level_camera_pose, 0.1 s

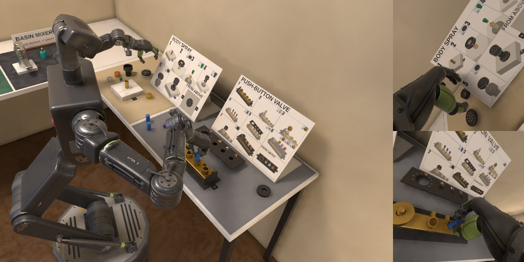R 78 941 918, 1 100 0, 94 0 35, 11, tips 14 31 124, 24 56 125, 7 59 125, -10 43 56, -22 42 51. L -190 873 1548, 21 93 31, -90 31 -30, 56, tips 15 -11 124, 24 -82 125, 6 -83 125, -10 -40 66, -22 -39 60. Base. Camera 1037, 5 66 75, 100 -8 0
R520735480501600500594500535011t500500500i500500500m500500500r500500500l500500500 L452718637521593531410531470056t500500500i500500500m500500500r500500500l500500500 B500500500

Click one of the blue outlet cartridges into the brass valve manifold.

R519737480501600500594500535000t501518494i498493497m499489495l500499500 L452718637521593531410530470056m501500500l501500500
